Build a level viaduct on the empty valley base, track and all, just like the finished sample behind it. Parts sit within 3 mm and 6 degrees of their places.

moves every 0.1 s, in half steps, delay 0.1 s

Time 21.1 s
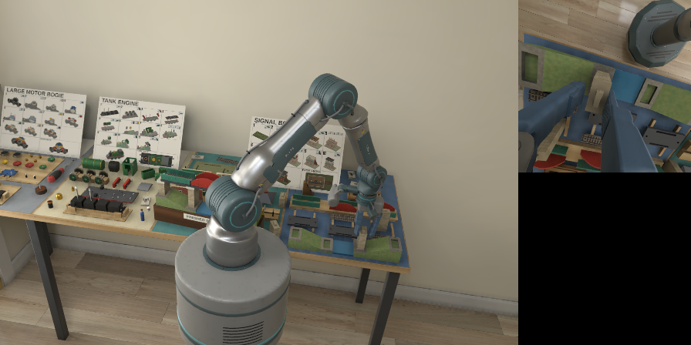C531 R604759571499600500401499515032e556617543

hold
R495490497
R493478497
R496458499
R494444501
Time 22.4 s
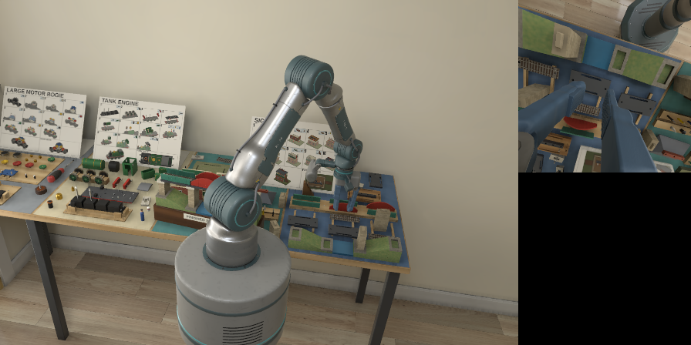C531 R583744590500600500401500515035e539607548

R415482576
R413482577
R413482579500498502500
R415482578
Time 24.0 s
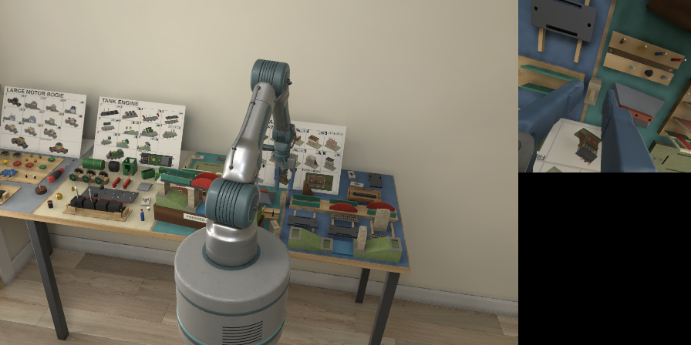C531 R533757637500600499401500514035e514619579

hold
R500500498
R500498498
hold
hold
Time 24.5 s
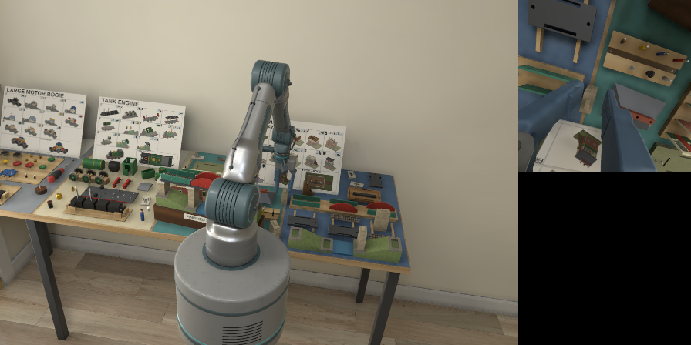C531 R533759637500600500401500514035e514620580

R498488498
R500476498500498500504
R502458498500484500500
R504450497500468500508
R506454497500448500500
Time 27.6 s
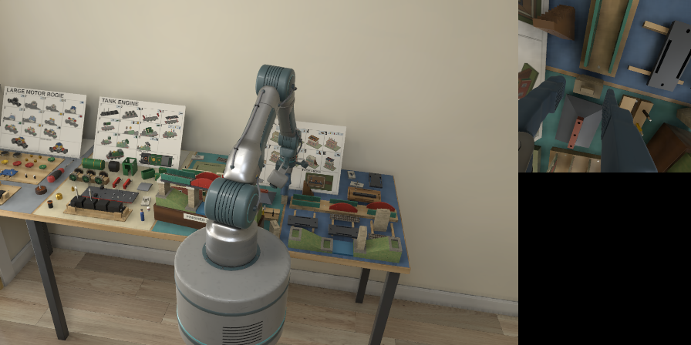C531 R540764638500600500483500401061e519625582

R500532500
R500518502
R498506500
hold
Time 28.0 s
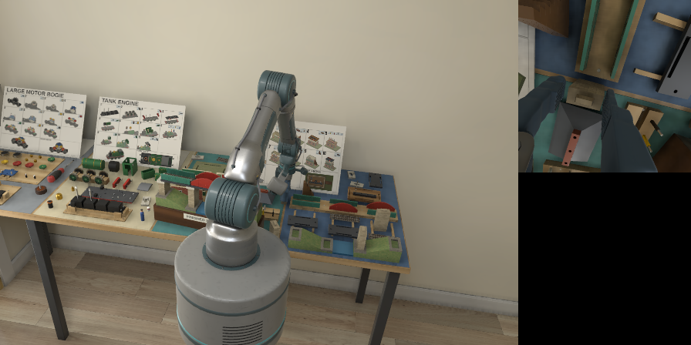C531 R540772638500600500483500401061e520630585

hold
R500496498500500500460
R500498498500500500460
R500498498500500500460
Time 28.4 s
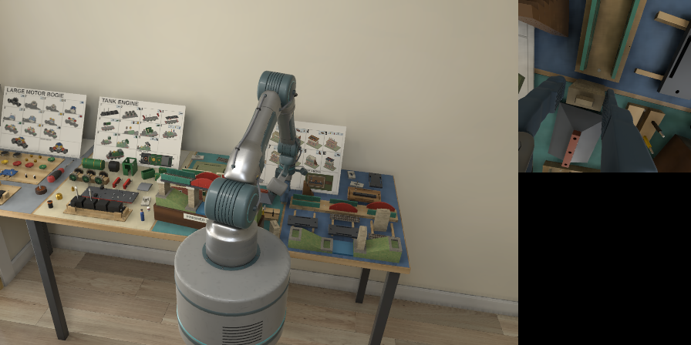C531 R540772638500600500483500401058e520630586

R500498498500500500460
R498498498500500500490
R498498498500500500490
R498498498500500500490
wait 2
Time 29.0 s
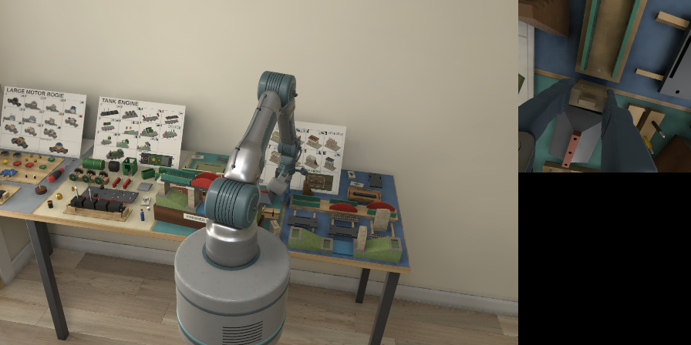C531 R540772638500600500483500401047e520631586

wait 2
R500488498
R500474498
R500452498
R499434496
R500412498
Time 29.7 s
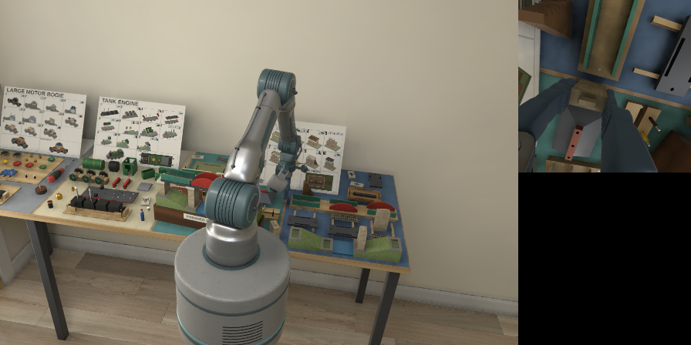C531 R540768638500600500483500401047e519627584

R500398498
R499388496
R505388493
R519398480
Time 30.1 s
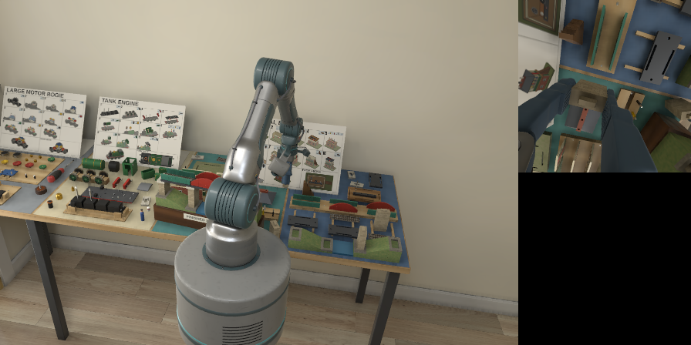C531 R540747638500600500483500401047e516615575

R537414467
R558444449
R574472436
R581496429
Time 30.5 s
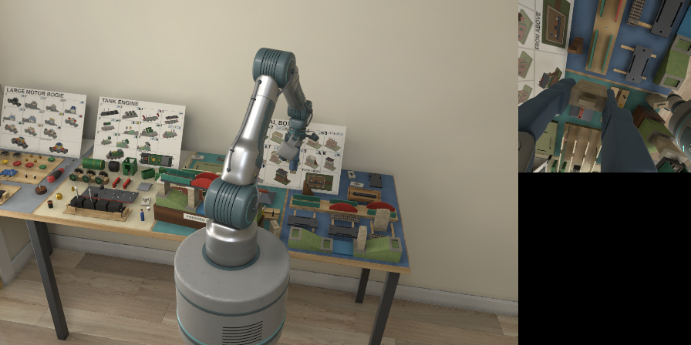C531 R548730632499600500483500401047e517606564

R583510428500500498500
R583516428
R583516428
R581516427
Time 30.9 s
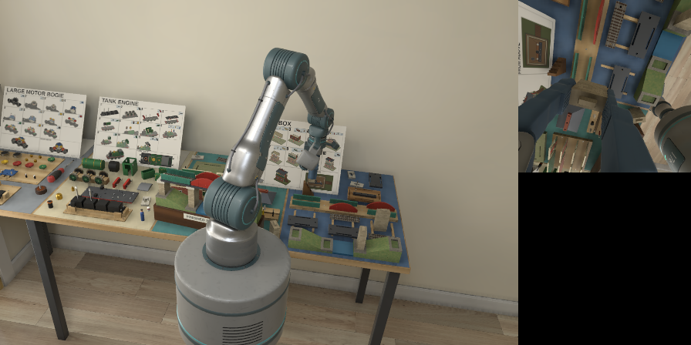C531 R565731617499600501483500401047e525605557

R581516427500498498500
R583516427
R583516427
R583516427
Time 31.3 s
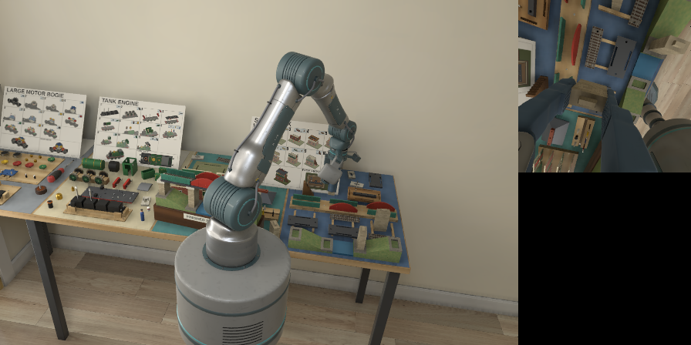C531 R583735602499600501484501401047e535606551

R584514429
R581516428
R581516428
R581516428
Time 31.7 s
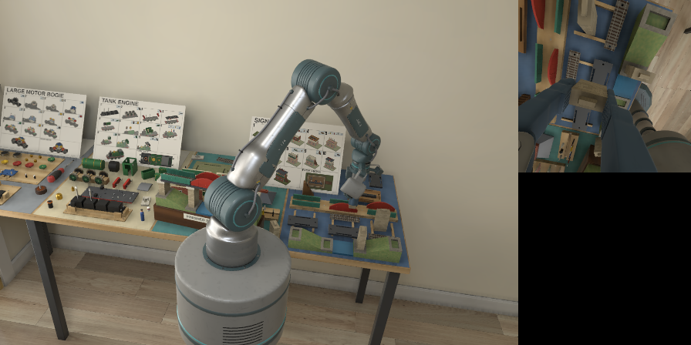C531 R601739587499600501484500401047e545609545

R583516427
R583516427
R582516430500498498500
R578516432
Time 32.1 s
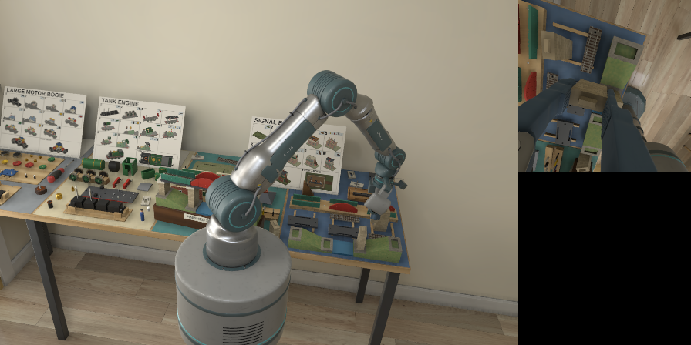C531 R619743571499600501484500401047e556615539

R571520438
R550532454
R528542473
R512534488
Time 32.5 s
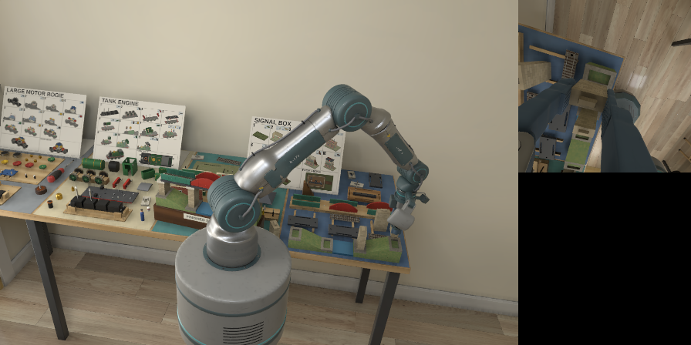C531 R634749559499600501485501401047e565622533

R503518495
R498506498
R496504501
R498502500
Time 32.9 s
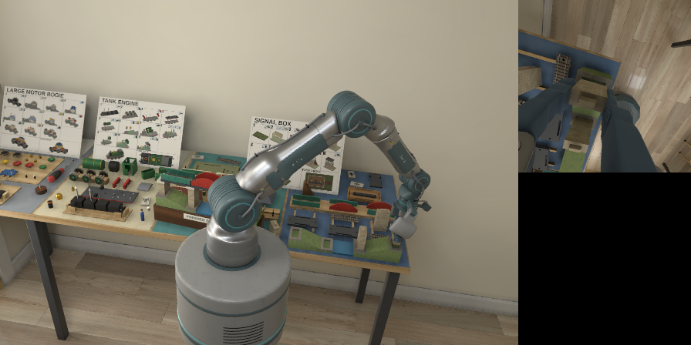C531 R635754557500600500485500401047e568626533

hold
R498498498
R498498498
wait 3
R498500498
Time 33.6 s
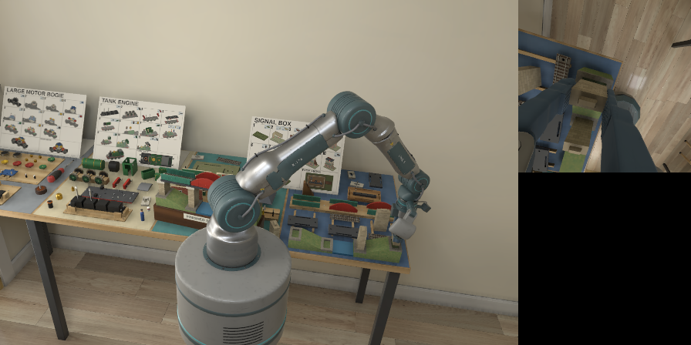C531 R635755558500600500485500401047e568626534

R498502498
R500504498
R500506498
R500506498
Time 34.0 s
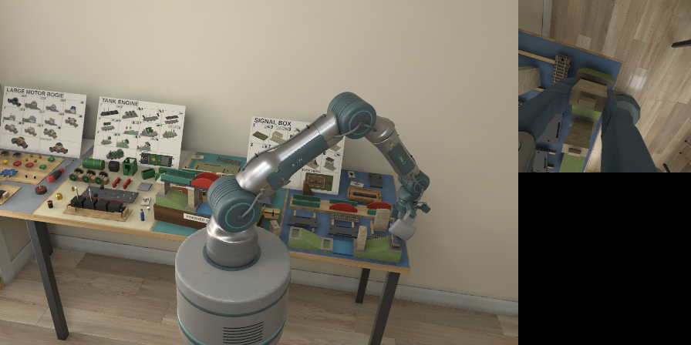C531 R635756558500600500485500401047e569627534

R498506498
R498506498
R498508498
R500506498
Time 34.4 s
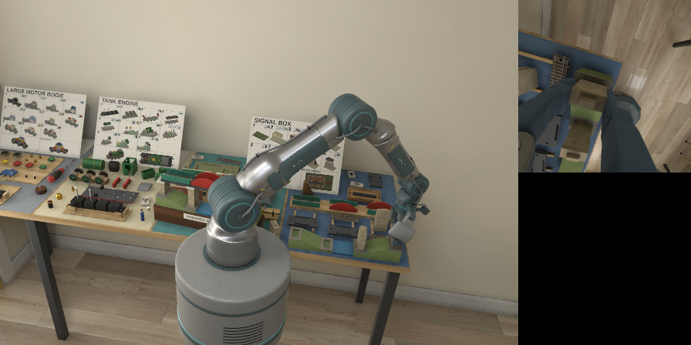C531 R635758558500600500485500401047e570628534

R498506498
R498502498
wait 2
R498502498500500500510
R498502498500500500509
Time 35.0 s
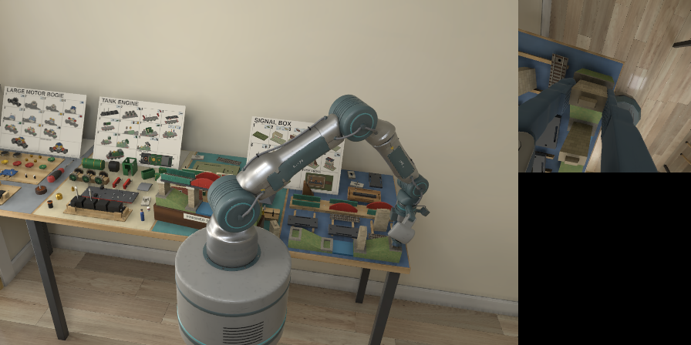C531 R636759558500600500485500401047e570629534

hold
hold
hold
R498496498
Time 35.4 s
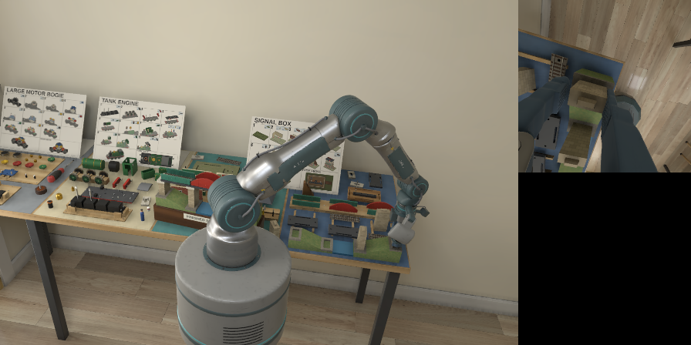C531 R635760558500600500485500401056e570629534

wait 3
R497488496
R497476492
R499454494
R500436500500504500500
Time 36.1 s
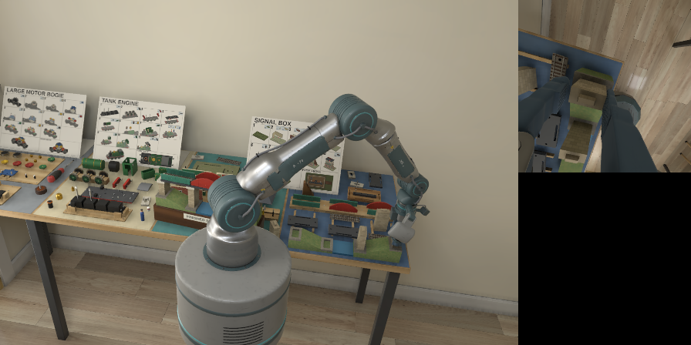C531 R635758557500600500485500401056e570628534

R495432517500518500500
R490444536500536500503
R486466560500556500503
R482486574501570502500
